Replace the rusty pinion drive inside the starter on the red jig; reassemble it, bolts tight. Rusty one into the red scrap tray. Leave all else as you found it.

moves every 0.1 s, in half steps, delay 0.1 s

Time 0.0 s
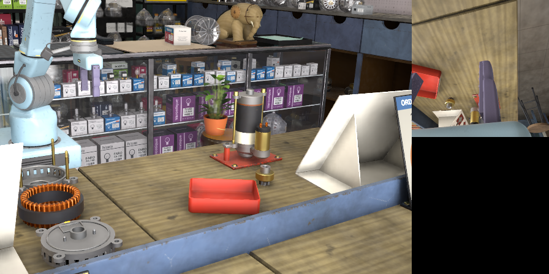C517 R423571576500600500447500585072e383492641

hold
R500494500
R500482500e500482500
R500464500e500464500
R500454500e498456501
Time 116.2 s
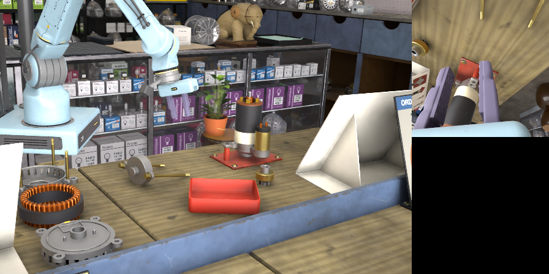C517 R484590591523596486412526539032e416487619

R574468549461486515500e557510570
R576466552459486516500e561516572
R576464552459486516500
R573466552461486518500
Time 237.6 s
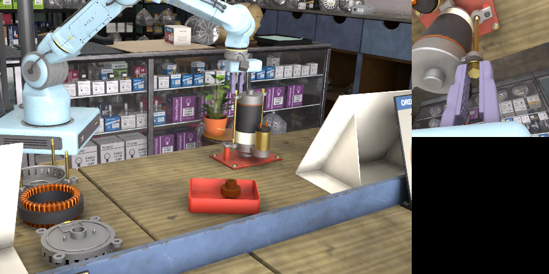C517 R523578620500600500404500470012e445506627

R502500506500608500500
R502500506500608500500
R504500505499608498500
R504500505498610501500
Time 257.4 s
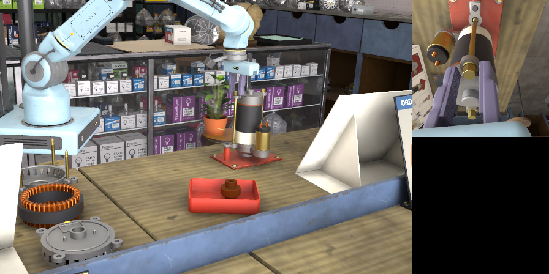C517 R522579622500600500421500561024e446503635

R498500491500394500500
R498500491500402500500
R505502494500422500500
R508500497500450500500
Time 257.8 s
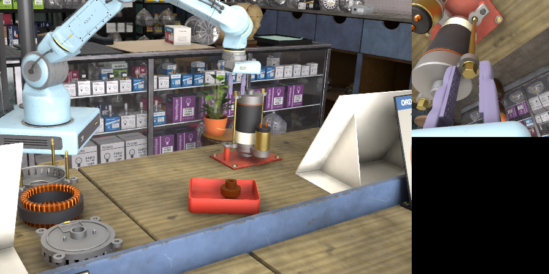C517 R521579620500600500400500490024e444504629

R507498499500476500500
R503500500500492500500
hold
hold
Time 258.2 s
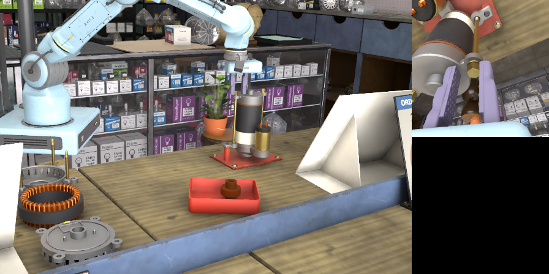C517 R523579620500600499404500474024e445505627

R500500500
hold
R500500500500500500476
R502500499
R502500499500508500500
R502500499500524500500
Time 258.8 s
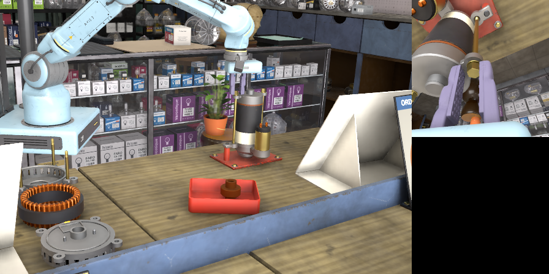C517 R523579620500600500404500474014e445505627

R500500500500546500500
R501500502500576500500
R501500502500598500500
R502500503500606500500
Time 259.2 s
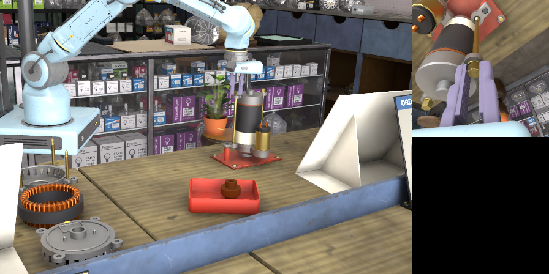C517 R523579621500600500400500509012e446505630

R501500502500608500500
R503500500498610501500
R503500500498610501500
R503500500498612501500
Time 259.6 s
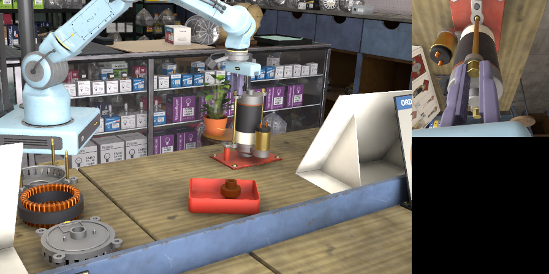C517 R524579622500600501437500578012e447505636

R504500499498614501500
R503500498498612501500
R503498498498616501500
R502498496498614501500
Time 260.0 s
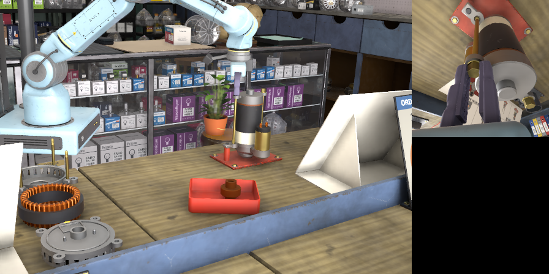C517 R525579622500600501517499599012e449506642

R502498496498616501500
R501498494498614501500
R501498494500614500500
R501498494500614500500
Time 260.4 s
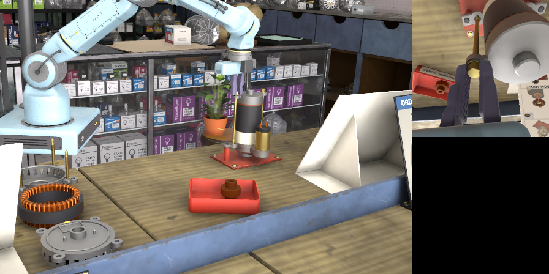C517 R526579621500600500580500560012e452508648

R499498496498614501500
R499498496498614501500
R498498497499614498500
R498498497499614498500
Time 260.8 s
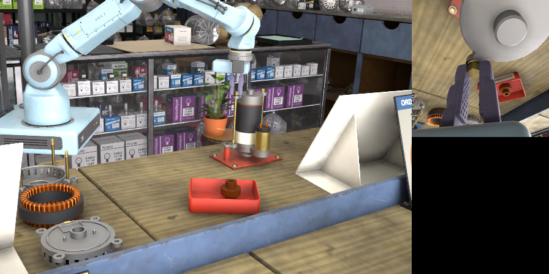C517 R526580620500600500595501468012e454511654

R498496497499614498500
R496496498499610498500e513520536
R497496500499596498500
R500496500499570498500
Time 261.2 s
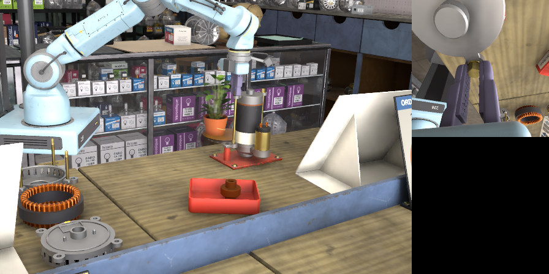C517 R525580619500600500539500408012e457514661

R500496500499544498500
R503496500499520498500
hold
hold
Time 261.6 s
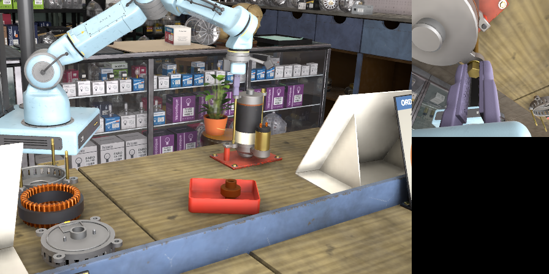C517 R524580619499600500502500400012e458516664

R504496495500500500512
R504496492502496499500
R504496489499484498500
R502502493500466500500
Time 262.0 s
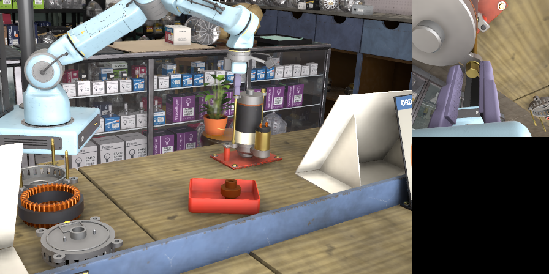C517 R525579618500600500503500400021e458516663

R506502501500436500500
R508502501500410500500
R506500505501396502500
R508500507501390502500
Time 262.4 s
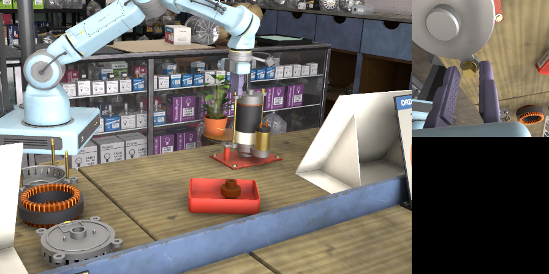C517 R526579618500600500555500416024e457514659

R507500509500390500500
R506500511500390500500
R500500510501390502500
R500500510501390502500
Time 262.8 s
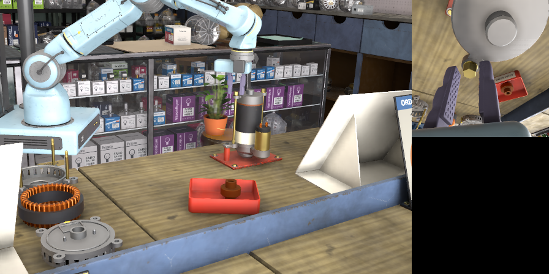C517 R527579620500600500599500484024e455511653

R499500511500390500500
R497500510500390500500
R493500508501390502500
R491500507500390500500
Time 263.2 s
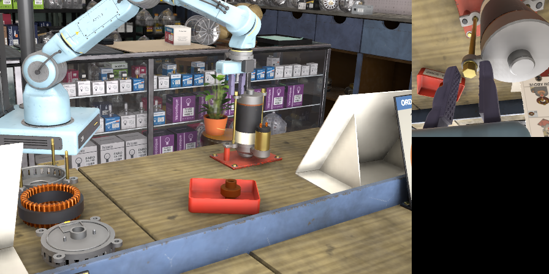C517 R527579622500600500578500563024e452508648

R491500507500390500500
R491500505500390500500
R490500500500388500500
R489500499500390500500
